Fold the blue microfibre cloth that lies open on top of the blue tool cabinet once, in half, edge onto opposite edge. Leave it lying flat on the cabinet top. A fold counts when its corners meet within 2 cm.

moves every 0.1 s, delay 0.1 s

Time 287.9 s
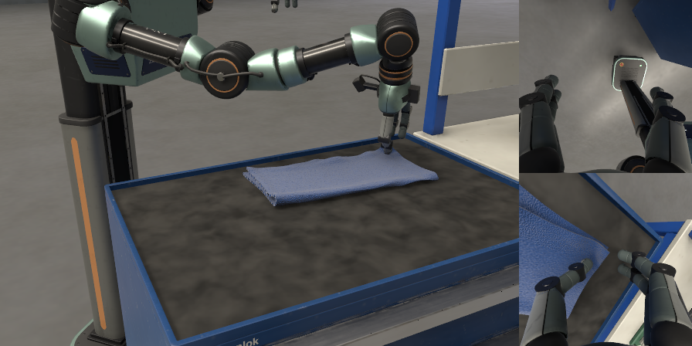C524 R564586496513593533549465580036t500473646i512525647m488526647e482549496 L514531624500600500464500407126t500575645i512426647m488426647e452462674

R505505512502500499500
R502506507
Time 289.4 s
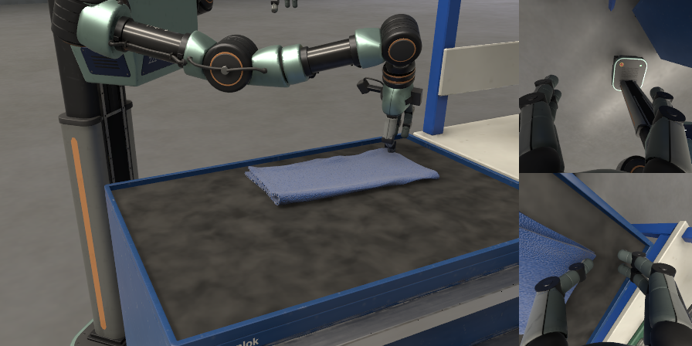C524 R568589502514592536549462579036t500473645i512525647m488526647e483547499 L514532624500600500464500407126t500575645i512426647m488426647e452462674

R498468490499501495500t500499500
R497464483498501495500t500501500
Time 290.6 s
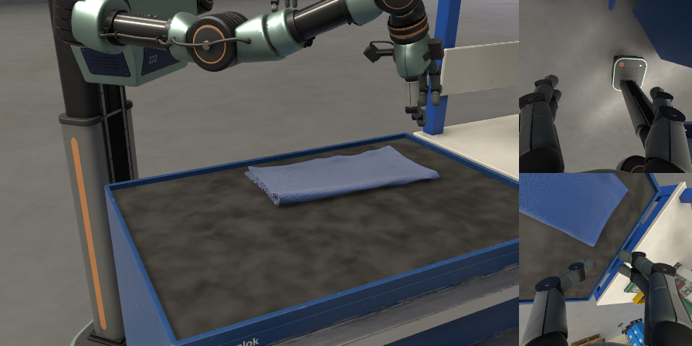C524 R569561464535589528544458579036t500473646i512525647m488526647e479533480 L514531624500600500464500407126t500575645i512426647m488426647e452462674

R498498500
hold
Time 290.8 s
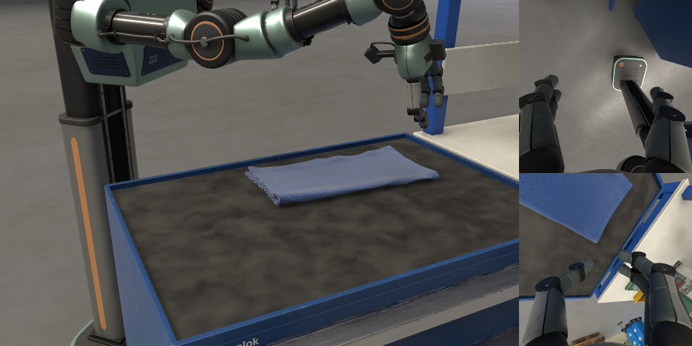C524 R569561462536589528544458580036t500473646i512525647m488526647e479532479 L514531624500600500464500407126t500575645i512426647m488426647e452462674

hold
hold
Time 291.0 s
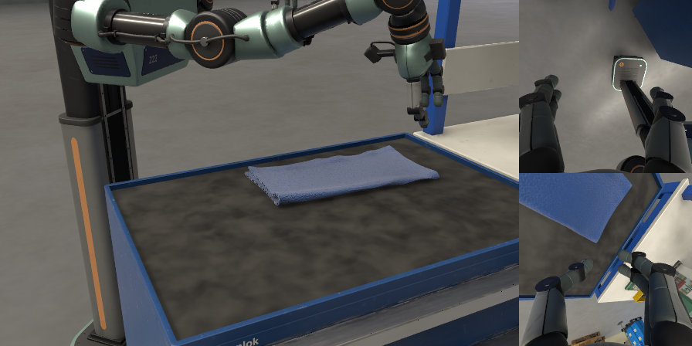C524 R569561462536589527544458580036t500473646i512525647m488526647e479532479 L514531624500600500464500407126t500575645i512426647m488426647e452462674

hold
hold
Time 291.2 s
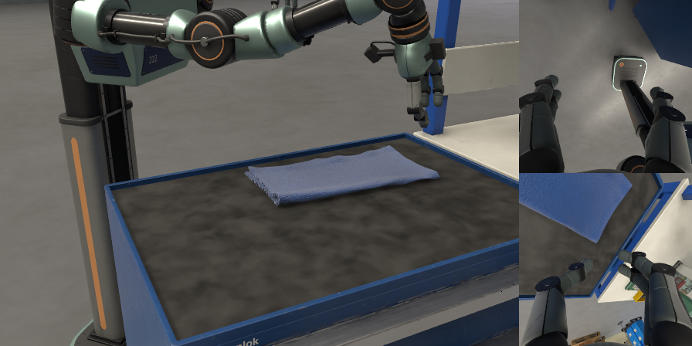C524 R569561462536589527544458580036t500473646i512525647m488526647e479532479 L514531624500600500464500407126t500575645i512426647m488426647e452462674

hold
hold
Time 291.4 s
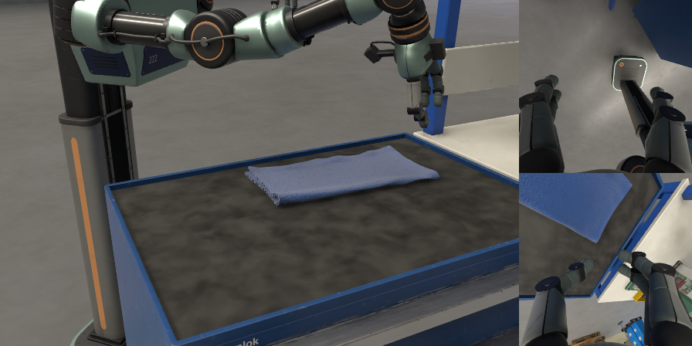C524 R569561462536589527544458580036t500473646i512525647m488526647e479532479 L514531624500600500464500407126t500575645i512426647m488426647e452462674

R498499501
hold
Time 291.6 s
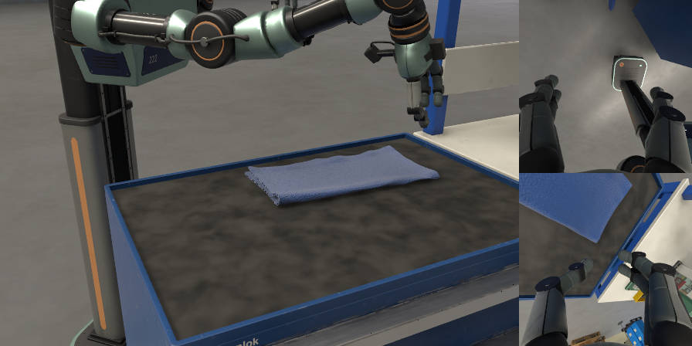C524 R569561462536589527544458580036t500473646i512525647m488526647e479532479 L514531624500600500464500407126t500575645i512426647m488426647e452462674

done
